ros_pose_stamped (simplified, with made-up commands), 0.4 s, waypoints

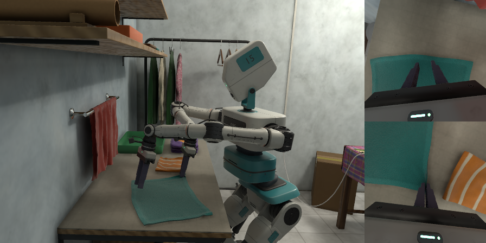R 347 -172 743, 21 -3 -98, -16 -99 -1, 4. L 621 -38 782, 26 7 -96, 6 -100 -6, 40. Base. Camera 920 1198 1349, -37 -90 -20, -93 38 3
right_pose: {position: {x: 0.3466, y: -0.1719, z: 0.7431}, orientation: {x: 0.991, y: -0.081, z: 0.107, w: 0.004}}
right_gripper: {position: 0.0045}
left_pose: {position: {x: 0.6208, y: -0.0379, z: 0.7822}, orientation: {x: -0.990, y: -0.025, z: -0.134, w: 0.033}}
left_gripper: {position: 0.0402}
base: {forward: 0.0000, left: 0.0000, turn_left: 0.000}

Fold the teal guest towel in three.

right_pose: {position: {x: 0.3465, y: -0.1721, z: 0.7428}, orientation: {x: 0.991, y: -0.081, z: 0.107, w: 0.004}}
right_gripper: {position: 0.0061}
left_pose: {position: {x: 0.6262, y: -0.0450, z: 0.7826}, orientation: {x: -0.990, y: -0.024, z: -0.137, w: 0.032}}
base: {forward: 0.0000, left: -0.0001, turn_left: 0.000}
